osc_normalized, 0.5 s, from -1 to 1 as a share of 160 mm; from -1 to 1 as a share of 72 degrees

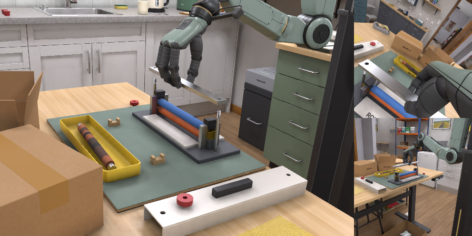R 513 137 158, -2 9 -100, 90 44 2, 22, tips 20 34 149, 27 75 150, 5 75 150, -16 73 146. Base. Camera 714 1079 421, -19 -91 -36, -98 18 5

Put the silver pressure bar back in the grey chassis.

[-0.007, 0.010, -0.070, 0.000, 0.000, 0.000, 0.87, 0.000, 0.000, 0.000, 0.000, 0.000, 0.000, 0.000, 0.000, 0.000, 0.000, 0.000, 0.000, 0.000, 0.000, 0.000]
